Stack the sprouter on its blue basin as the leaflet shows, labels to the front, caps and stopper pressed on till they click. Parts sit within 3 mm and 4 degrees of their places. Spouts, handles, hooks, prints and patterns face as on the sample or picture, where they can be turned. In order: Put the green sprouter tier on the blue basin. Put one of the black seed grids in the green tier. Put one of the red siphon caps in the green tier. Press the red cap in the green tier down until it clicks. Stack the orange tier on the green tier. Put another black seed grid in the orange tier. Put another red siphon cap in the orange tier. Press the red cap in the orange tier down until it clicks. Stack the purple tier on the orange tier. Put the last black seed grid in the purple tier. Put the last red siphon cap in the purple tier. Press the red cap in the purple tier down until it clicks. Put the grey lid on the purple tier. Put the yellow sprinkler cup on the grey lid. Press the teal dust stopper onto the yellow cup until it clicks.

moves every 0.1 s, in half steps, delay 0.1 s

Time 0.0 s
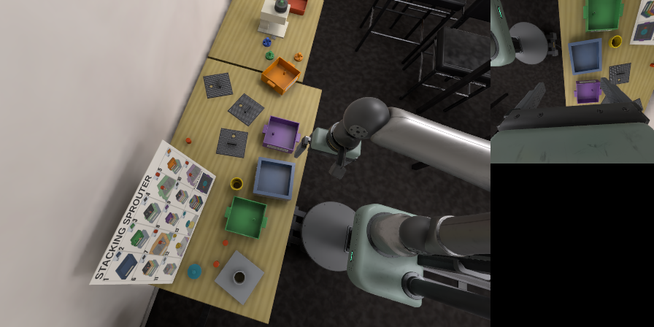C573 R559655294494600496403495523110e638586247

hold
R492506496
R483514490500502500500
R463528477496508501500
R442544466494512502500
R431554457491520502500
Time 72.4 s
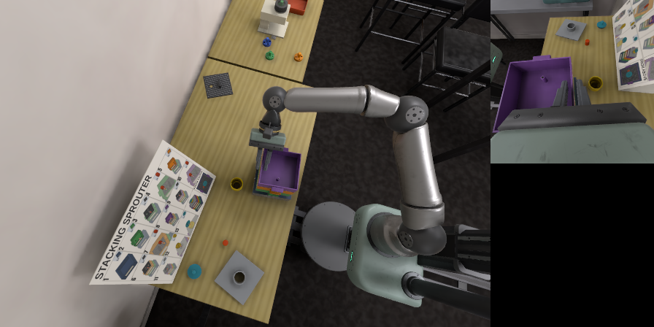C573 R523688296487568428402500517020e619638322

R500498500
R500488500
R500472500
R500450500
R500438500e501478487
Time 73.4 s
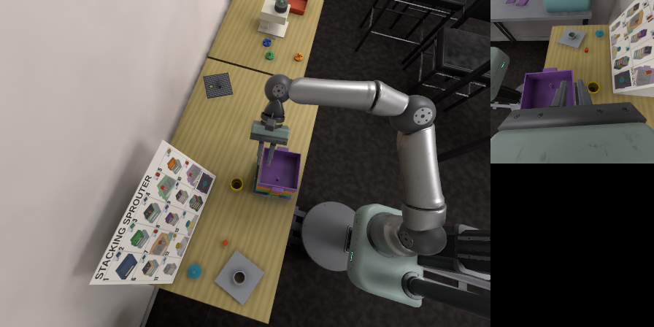C573 R523675296488568428402500517020e619633320

R500500500 B501500500
B510500500
B525500500
B538500500
B541500500
B534500500
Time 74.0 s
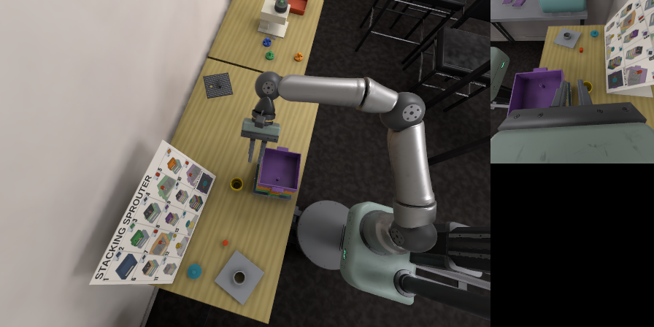C573 R514675299487568428402500517020e610633322

B520500500
hold
hold
hold
hold
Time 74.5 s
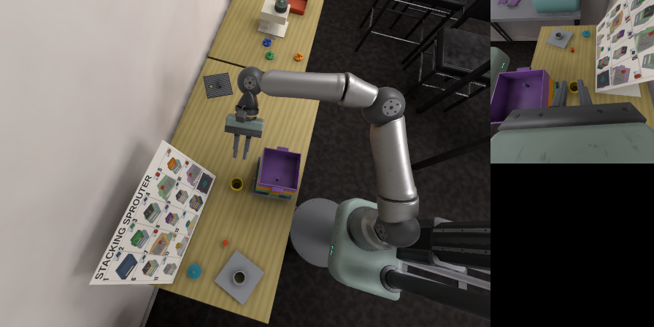C573 R504675302488568428402500517020e600633325

hold
hold
R498502504500506500500
R496502511500512500500
R493504518498520501500
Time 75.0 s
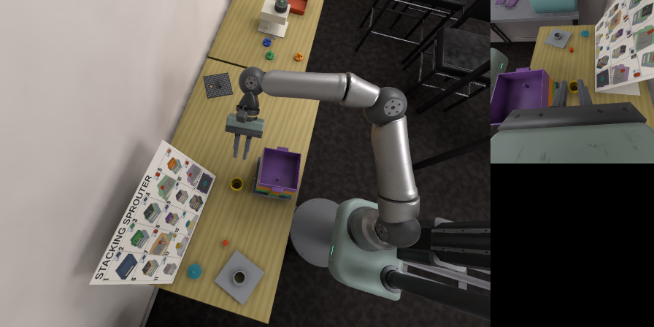C573 R504675302485568428402500520020e601633325

R489506523498530501500
R489506528498534501500
R488506531498536501500
R488508534496538501500e535492504
R488508534498538501500e534492502
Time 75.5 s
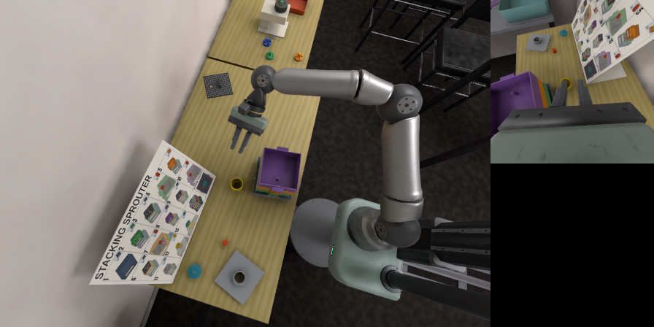C573 R501677310464567435412500548020e608630325

R486508535498536501500e530488497
R488508534498536501500
R487510537498536501500
R487508537500536503500
R488508538500538503500
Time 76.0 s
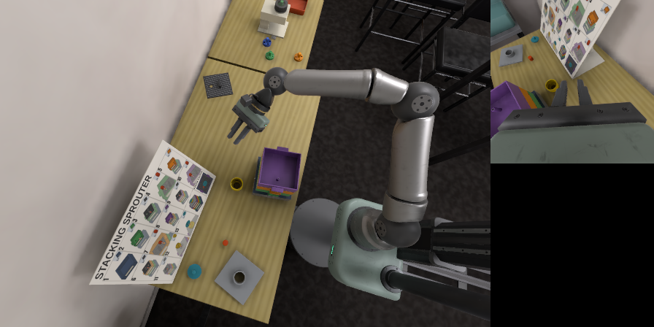C573 R498679319443565450434501575020e616626325

R490508540500538503500
R488510538500536503500
R488510541500536503500
R489510543500536503500
R490512544498536501500e501484487
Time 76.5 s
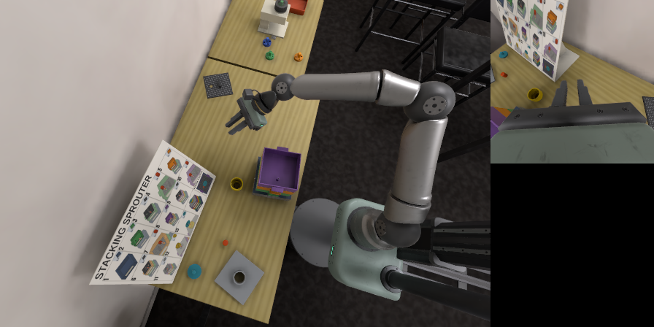C573 R494682331427563473465500594020e620621321

R489512546500536503500e495484486
R489512546500538503500e489480481
R490512547501538502500e483480477
R491512549501536502532e475480476
R490512550501536502500e468480474
